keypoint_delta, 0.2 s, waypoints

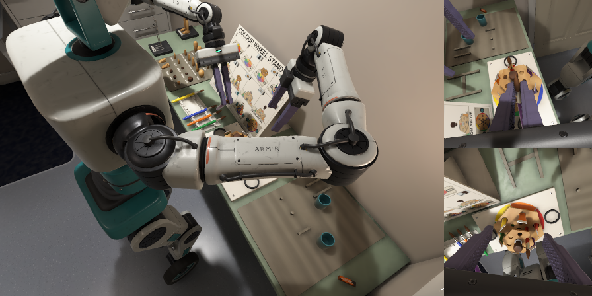R 178 550 517, -26 97 0, -1 0 -100, 90. L 26 544 576, 22 75 -62, -94 -1 -35, 10. Base. Camera 787, 2 82 58, 100 -2 0

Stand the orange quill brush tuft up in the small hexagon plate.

R500500500 L519499483492442452475442438 B500500500
